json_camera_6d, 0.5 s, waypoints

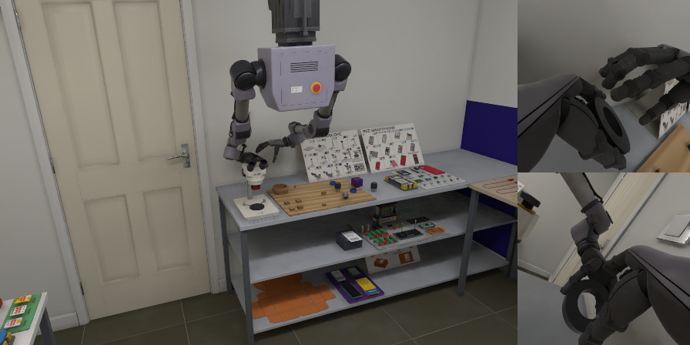R 42 -99 2289, -53 82 24, -85 -50 -18, 96, tips 15 -13 123, 26 106 124, 5 106 125, -16 108 121, -39 100 104. L 11 -61 2304, 86 48 17, 0 33 -94, 88, tips 14 5 125, 26 -102 126, 5 -96 125, -15 -95 121, -37 -92 108. Base. Camera 1639, -5 -94 -33
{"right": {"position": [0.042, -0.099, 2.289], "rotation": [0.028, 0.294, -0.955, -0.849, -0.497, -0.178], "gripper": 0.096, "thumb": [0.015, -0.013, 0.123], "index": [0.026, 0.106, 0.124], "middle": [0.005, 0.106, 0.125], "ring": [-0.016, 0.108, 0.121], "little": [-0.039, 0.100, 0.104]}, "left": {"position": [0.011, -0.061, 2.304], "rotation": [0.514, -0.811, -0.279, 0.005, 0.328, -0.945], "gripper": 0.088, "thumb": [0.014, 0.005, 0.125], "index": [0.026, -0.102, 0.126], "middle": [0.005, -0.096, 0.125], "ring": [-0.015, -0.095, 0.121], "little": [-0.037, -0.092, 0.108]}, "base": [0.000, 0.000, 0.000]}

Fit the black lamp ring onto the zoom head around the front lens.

{"right": {"position": [0.042, -0.099, 2.290], "rotation": [0.025, 0.294, -0.956, -0.852, -0.493, -0.174], "gripper": 0.096, "thumb": [0.015, -0.012, 0.123], "index": [0.026, 0.105, 0.124], "middle": [0.005, 0.106, 0.125], "ring": [-0.016, 0.107, 0.122], "little": [-0.040, 0.103, 0.103]}, "left": {"position": [0.011, -0.061, 2.304], "rotation": [0.512, -0.813, -0.278, 0.008, 0.328, -0.945], "gripper": 0.074, "thumb": [0.016, -0.013, 0.127], "index": [0.026, -0.098, 0.127], "middle": [0.005, -0.088, 0.125], "ring": [-0.015, -0.095, 0.121], "little": [-0.038, -0.093, 0.107]}, "base": [0.001, 0.002, 0.038]}
